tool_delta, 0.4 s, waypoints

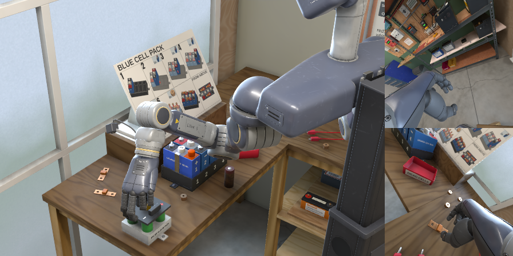R 391 1026 1768, 0 100 0, -98 0 21, 16, tips 15 24 125, 15 68 125, 6 43 75, -10 40 66, -22 39 59. L -131 855 1013, 0 100 0, 26 0 96, 34, tips 15 -22 124, 24 -71 125, 6 -72 125, -10 -40 66, -21 -39 60. Base. Camera 1085, 1 52 85, 100 -1 0

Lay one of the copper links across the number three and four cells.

R501501543500499500499t501499500i500500500m500500500r500499500l500500500 L500500500500500500499t500500500i500500500m500500501r500500500l499500499 B500500500
